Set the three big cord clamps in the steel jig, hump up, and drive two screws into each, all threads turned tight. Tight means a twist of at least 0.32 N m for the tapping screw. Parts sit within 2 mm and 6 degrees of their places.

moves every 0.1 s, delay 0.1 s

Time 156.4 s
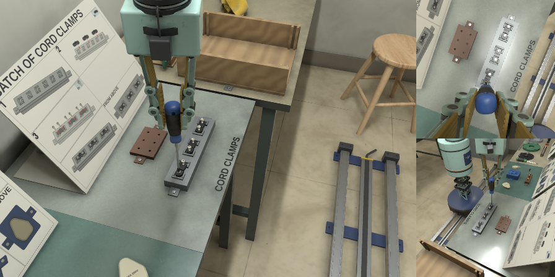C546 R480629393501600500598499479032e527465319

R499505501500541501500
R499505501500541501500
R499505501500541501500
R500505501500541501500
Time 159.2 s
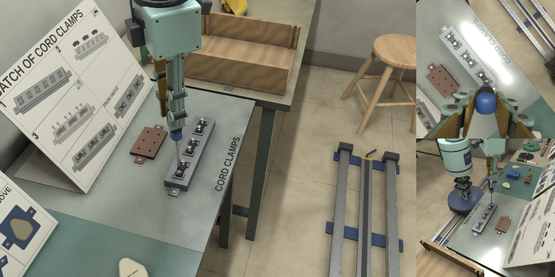C546 R480627394500600500556500417032e528465319

R500499498500460500500
R501500499500460499500
R501500500500460499500
R501500499500461500500
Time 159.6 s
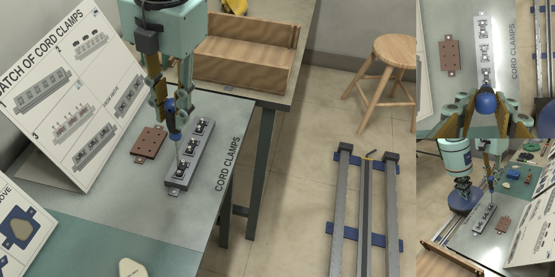C546 R480627393500600500594500465032e528464318

R501500499500461500500
R501500500500461500500
R501500500500461500500
R502500500500461500500
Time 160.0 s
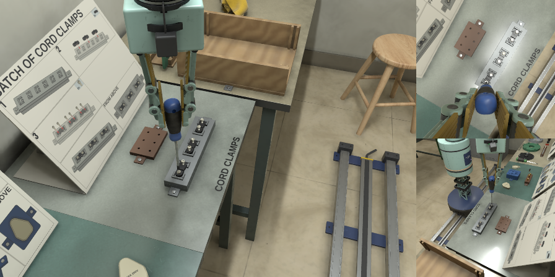C546 R480627393500600500597500525032e528464318

R502499500500461500500
R501500500500461500500
R501500500500461499500
R501500500500461499500
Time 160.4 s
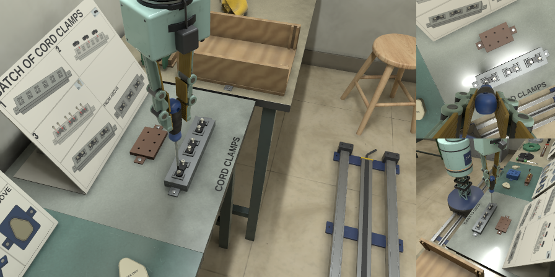C546 R481627393500600500566500576032e529464318

R501499501500461500500
R501500501500461500500
R501500501500460500500
R500500501500460500500
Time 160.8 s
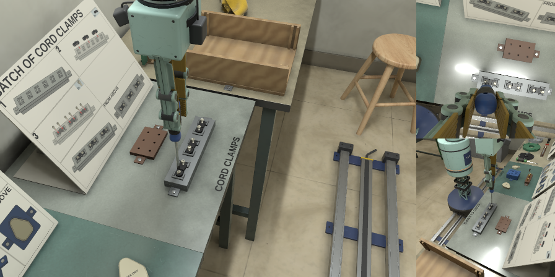C546 R481627393500600500511500599032e529464319

R500500501500461500500
R500501501500461500500
R500501502500461500500
R500501502500461500500
